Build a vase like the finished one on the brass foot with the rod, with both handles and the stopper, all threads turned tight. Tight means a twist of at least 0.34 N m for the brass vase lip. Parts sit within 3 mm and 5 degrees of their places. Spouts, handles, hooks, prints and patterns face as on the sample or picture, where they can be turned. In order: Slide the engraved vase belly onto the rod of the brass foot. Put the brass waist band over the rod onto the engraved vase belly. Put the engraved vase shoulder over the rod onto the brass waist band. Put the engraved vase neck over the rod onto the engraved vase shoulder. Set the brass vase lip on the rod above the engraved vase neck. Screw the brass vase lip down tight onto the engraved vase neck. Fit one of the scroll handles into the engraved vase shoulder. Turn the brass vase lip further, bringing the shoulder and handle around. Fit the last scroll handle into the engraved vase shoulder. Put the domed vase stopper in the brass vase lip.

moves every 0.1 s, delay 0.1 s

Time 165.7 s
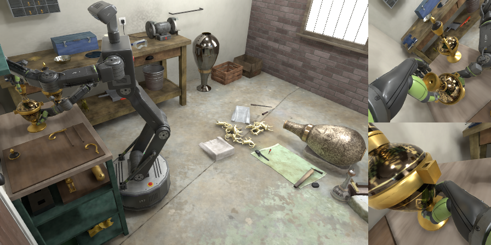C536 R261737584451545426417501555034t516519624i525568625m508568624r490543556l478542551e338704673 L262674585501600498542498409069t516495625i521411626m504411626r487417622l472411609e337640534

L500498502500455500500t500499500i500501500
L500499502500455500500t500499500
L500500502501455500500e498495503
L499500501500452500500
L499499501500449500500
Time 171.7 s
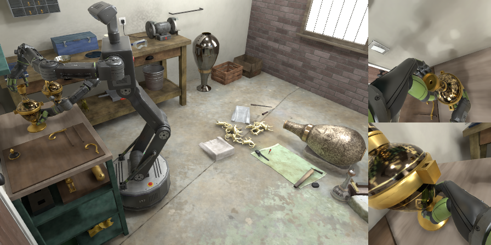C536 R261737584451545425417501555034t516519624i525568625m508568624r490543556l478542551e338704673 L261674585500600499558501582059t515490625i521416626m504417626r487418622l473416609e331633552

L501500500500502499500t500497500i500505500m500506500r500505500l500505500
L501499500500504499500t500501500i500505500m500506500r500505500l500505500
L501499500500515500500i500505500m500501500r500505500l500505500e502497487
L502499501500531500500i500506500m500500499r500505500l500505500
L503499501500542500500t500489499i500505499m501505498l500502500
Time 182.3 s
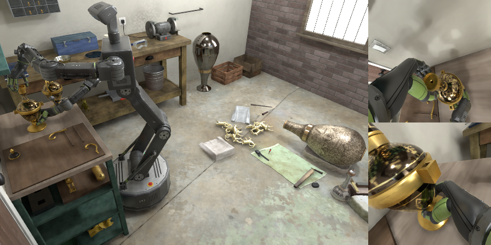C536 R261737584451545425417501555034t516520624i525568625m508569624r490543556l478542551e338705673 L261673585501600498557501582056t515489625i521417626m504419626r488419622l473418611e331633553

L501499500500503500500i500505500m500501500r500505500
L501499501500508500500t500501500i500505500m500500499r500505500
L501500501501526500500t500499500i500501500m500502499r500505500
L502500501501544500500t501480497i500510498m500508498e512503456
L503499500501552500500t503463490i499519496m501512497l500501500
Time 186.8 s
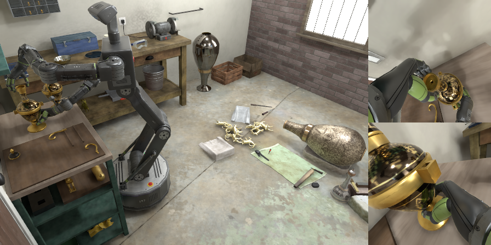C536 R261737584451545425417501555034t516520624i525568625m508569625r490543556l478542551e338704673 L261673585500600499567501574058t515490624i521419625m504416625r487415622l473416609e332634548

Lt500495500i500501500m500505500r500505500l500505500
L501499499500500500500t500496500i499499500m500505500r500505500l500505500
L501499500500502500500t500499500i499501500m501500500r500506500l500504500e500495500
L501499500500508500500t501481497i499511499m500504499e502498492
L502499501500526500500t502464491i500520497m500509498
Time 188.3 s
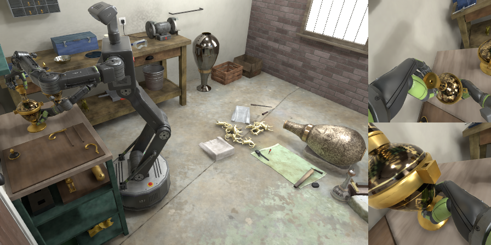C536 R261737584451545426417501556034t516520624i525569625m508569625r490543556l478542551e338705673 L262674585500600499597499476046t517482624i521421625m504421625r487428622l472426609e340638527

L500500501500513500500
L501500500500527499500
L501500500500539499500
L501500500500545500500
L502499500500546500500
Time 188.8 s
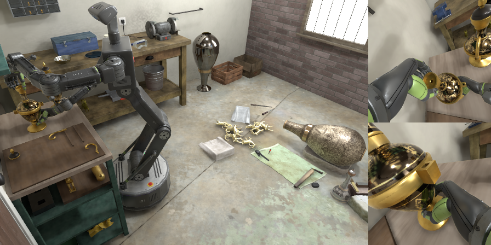C536 R261737584451545426417501556034t516520624i525569625m508569625r490543556l478542551e338705673 L262674585501600498582498442046t517482624i521421625m503421625r487428622l472426609e340641527

L502499501500544500500t500457484
L502499501500540500500
L502499501500536500500
L503499501500526500500
L503499502t497457483
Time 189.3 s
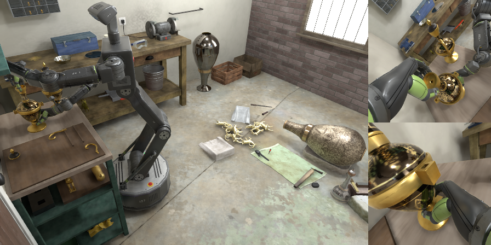C536 R261737584450545426417500556034t516520624i525569625m508569624r490543556l478542551e338705673 L262674584501600499521499402045t519482624i520421625m503422625r487428622l472426609e334640541

hold
L503499501499502500500t495457483
hold
hold
Lt498462487i501526494m502514496
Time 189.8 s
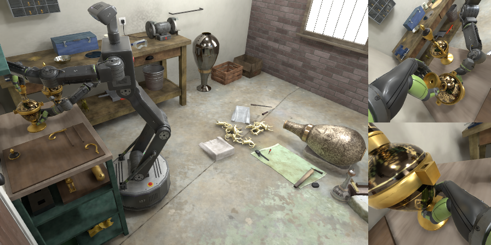C536 R261737584450545426417500556034t516520624i525569625m508569624r490543556l478542551e338705673 L262674584501600499511499401045t520482624i520421625m503422625r487428622l472426609e332639546

L503499501500500501500t496481496i501512498m501506498
L503499501500497500500t500501500i500499500m500499500
L503499501499491500500t500502500i499497500m500497500r500497500l500497500
L502499501499477500500t500504500i500495500m500496500r500495500l500495500e510505471
L501499501499464500500t499513499i500487500m500487500r500486500l500485500
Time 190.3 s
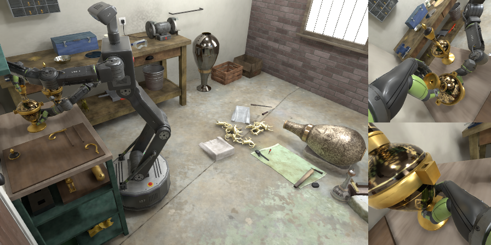C536 R261737584450545426417500556034t516520624i525569625m508569624r490543556l478542551e338705673 L262674585501600499518499402050t519485625i520420625m502420625r487428622l472426609e333640542

L501499501500457500500t497515499i501490500m501490500r500485500l501488500
L501499501500455501500t496509500i501497500m501495500
L500499501500453501500t497501500l500496499
Re501500499 L500499502500453500500t498497500e502498496
L499500502500453500500t499497500m501501500
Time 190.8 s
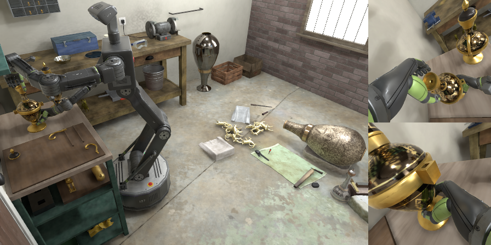C536 R261737584450545426417500556034t516520624i525569625m508569625r490543556l478542551e338705673 L262674585501600498582498442073t516498624i521411625m503410625r487411622l473411609e341640526

L499500501500450500500
L499499501500448500500
L499498501500447500500e485486533
L499499500500448500500t500494500i500505500m500505500r500504500l500505501
L499498499499448500500
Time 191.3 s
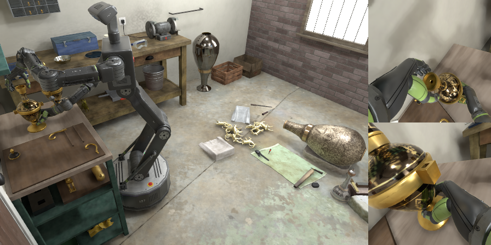C536 R261737584451545426417501556034t516520624i525569625m508569625r490543556l478542551e338705673 L261674585501600499595499530069t515495624i521411625m504411625r487411622l472409609e336636535

L500499499499453500500t500494500i500505500m500505500r500504500l500505500e488494545
L501499500499470500500t500495500i500505500m500505500r500505500l500504500
L501499499500486500500t500496500i500505500m500505500r500505500l500504500
L502500499t500496500i500505500m500505500r500505500l500505500
Lt500501500i500505500m500505500r500505500
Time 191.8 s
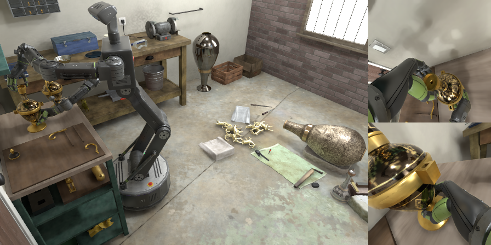C536 R261737584451545425417501555034t516520624i525569625m508569625r490543556l478542551e338705673 L261673585500600499557501582053t515487624i521419625m504419626r487418622l472417609e331633552

L501499500500502499500i500501500m500505500r500505500l500504500
L501499500500509499500t500488499i500506499m500503499r500506500l500504500
L502500501500526500500t501469494i500514498m500506498
L502500501500540500500t503455486i500523495m500511497
L502499500501547500500t501456484i500525494m501513496e514505457
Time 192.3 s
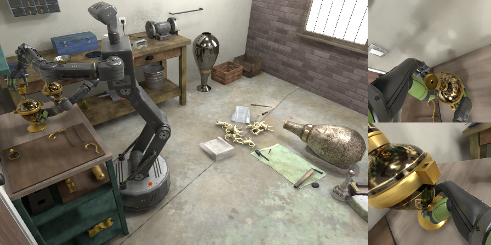C536 R261737584451545425417501555034t516520624i525569625m508569625r490543556l478542551e338705673 L261674585501600499570500572048t518485624i521422625m504422625r487426622l472423609e332634548

L501499501501543500500t497456484i500529493m502516496r500503500l500503500
L500499502500526501500t493457484
Lt490458484
Lt489457483i500529492
hold
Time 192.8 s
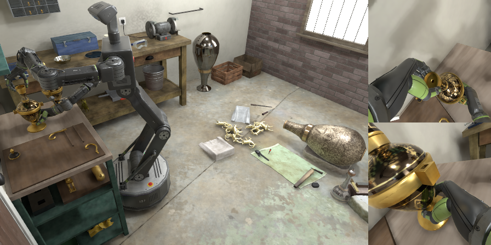C536 R261737584450545426417500556034t516520624i525569625m508569624r490543556l478542551e338704673 L261674584500600498597500525044t526482624i521421625m502424625r487429622l472427609e337636534

L500499503501500500500t487457483
L500499504501496500500
R502502501 L500499504500493500500t486457483m503515496
R502500501 L500499503500493500500
R502497502t500530491i498485496m498486495 L500499502500495500500
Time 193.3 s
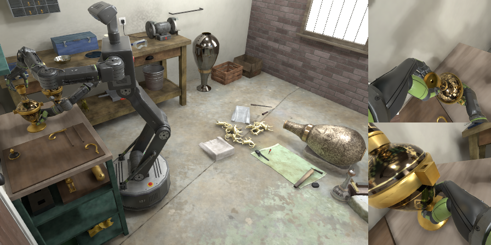C536 R261737584450545426417500556034t516520624i525569625m508569625r490543556l478542551e338704673 L261674585500600499595500533045t522482624i521421625m502422626r487429622l472427609e336636536

Rt500507499i500496499m499497499 L500499502500498500500
R502497501t500498500i500502500m501501500 Lt491457483i499528493m503517495
R502498501t501497500i500504500m501503500
Rt500495500i499507500m501506500r500499501l500500501
Rt499488500i500516500m500516500r500498504l501498503 Lt494457483i500528493r500504499
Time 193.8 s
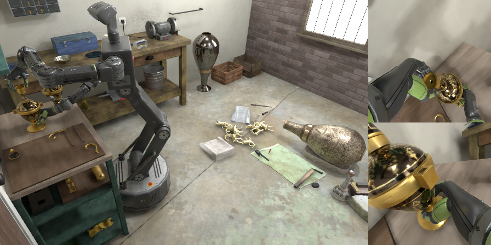C536 R261737584451546426417501556039t516517624i525571626m508571625r490543556l478542551e338704673 L261674585501600499592500538046t516482624i521422625m503421626r487429622l472427609e335635537

R501498501t499491500i499513500m499518500r500499503l501497504
Rt499495500i499507500m499509500r500499506l501498505 Lr501506498
Rt499500500m499500500l500499504 Lt501456484i498526493
Rt500501500l500500503
Rr500500502 Lt505456485i498524494r500507498
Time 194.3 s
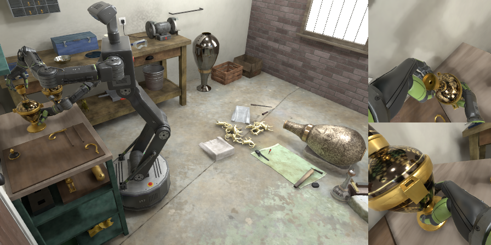C536 R261736584451546426417501556063t515508624i524585626m507587625r490541562l479539557e338704674 L261674585500600499593500538046t508483623i523424625m504421626r487428622l472427609e335635537

Rt500501500r500500502l500500502
Rr500500502 L502499500t507456484
R502499499
Rr500499501
Lt508455484i497525493
hold
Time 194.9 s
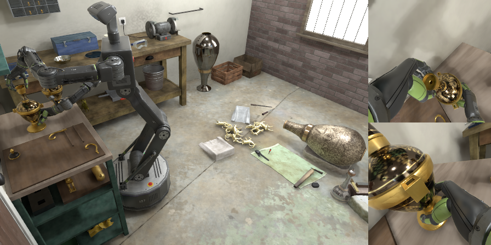C536 R262736584451546426417501556061t515509624i524585626m507585625r490540566l478539560e338704673 L261674585500600499593500537046t509484624i522424625m504421626r487429621l472427609e335636537

hold
Rt500498500i500502500m500502500 L502499499t505469492i499517496m501512497r500504499
L502499497t501492499i500504499m500503499r500501500
R502498502 Lt500501500i500499500m500498500r500498500l500498500
R503498503 Lt499503500i500497500m500496500r500496500l500496500
R502499503 Lt499508499i500494500m500494500r500492500l500490500
Lt502515500i499485500m500486500r500485500l501486500
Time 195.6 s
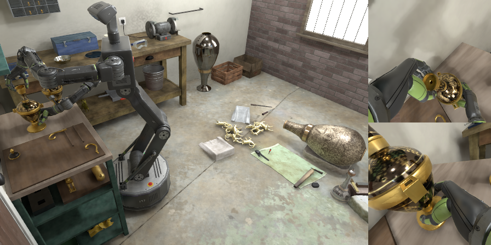C536 R262736584451546426417501556065t515507624i524586626m507587625r490540566l478539560e338705674 L261674585501600499593500537051t510486624i523421625m504419626r487427621l472425609e336636536

Lt504510500i498487500m500492500r501486500
Lt504504501i499495500m500498500
L501497501t503498501i499502500l500498499
L501488501
L501479501t501498500i500502500e500487503
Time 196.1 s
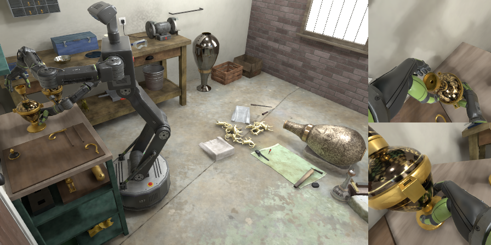C536 R262736585451546426417501556065t515507624i524587626m507587625r490540566l478539560e338705674 L261674584501600499593500537072t514497624i521409626m504410626r488411621l473411609e336636536

L502484501l499497499
L502493500
hold
hold
hold
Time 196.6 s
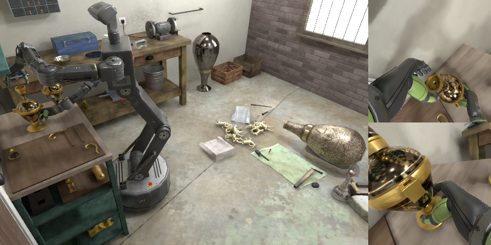C536 R262736585451546426417501556065t515507624i524587626m507587625r490540566l478539560e338705674 L261668584501600499593500537069t515495624i521411626m504411626r488411621l473412609e336632537

hold
Lt500501500i499499500m500501499
Lt500504500i498495500m500513497r500507499l500499500
Lt500510500i496489500m500535480r500525491l502516501
Lt500514499i495486499m501541462r501544470l506543489
Lt500513498i496489498m502530458r502539454l506549463
